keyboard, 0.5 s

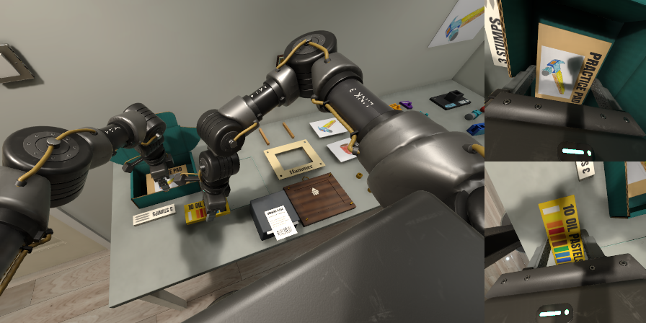R -103 579 283, -24 97 -6, -28 -1 96, 58. L -273 639 424, 0 100 0, -33 0 94, 105. Base. Head -26 52. Camera 670, 0 78 62, 100 0 0

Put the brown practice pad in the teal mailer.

R> x4 L> f1 s1 z5
